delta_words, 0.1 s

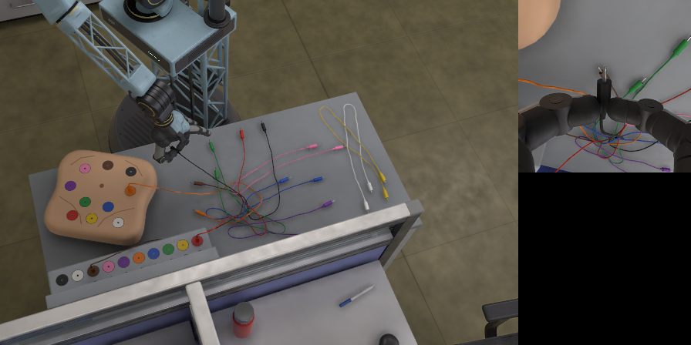R -154 1645 959, 16 99 -2, 64 -9 76, 5, tips 0 -16 158, 30 107 170, 0 12 160, -30 107 170. Base. Camera 1811, 5 88 48, 100 -6 0

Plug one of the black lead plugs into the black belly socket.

R left 44 up 8 near 9 tipnear 5 ccw 4 tipright 6 close 5t500506497i500500500m500490495r500499500 B500500500
